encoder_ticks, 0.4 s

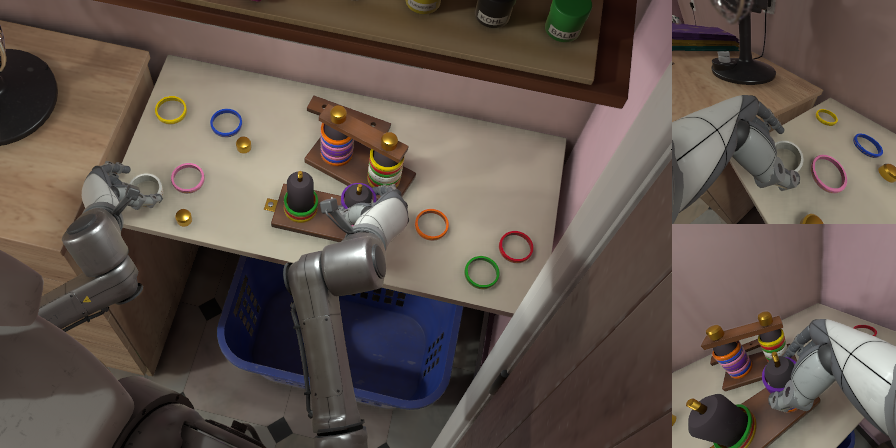R joints 8 20 -28 112 -3 -60 90, 626 -157 94, 38 58 -72, 82 -57 -3, 37, tips 12 12 134, 17 84 135, 7 47 75, -11 44 66. L joints -8 12 -35 112 -44 -76 128, 508 219 37, 67 -19 -72, -25 -97 3, 45, tips 12 -9 134, 16 -93 136, 7 -47 80, -11 -44 71. Torso joints 862. Base. Camera 13 -385 1287, 41 18 -89, 44 -90 2
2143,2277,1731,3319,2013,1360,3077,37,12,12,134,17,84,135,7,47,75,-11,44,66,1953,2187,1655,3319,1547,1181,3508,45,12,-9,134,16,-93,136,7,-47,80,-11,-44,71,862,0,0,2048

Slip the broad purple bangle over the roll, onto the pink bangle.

2124,2262,1731,3270,1992,1419,3076,22,11,16,134,16,80,135,7,47,76,-11,45,66,1953,2186,1655,3319,1547,1181,3508,45,11,-9,134,16,-93,136,7,-47,80,-11,-44,71,862,0,0,2048
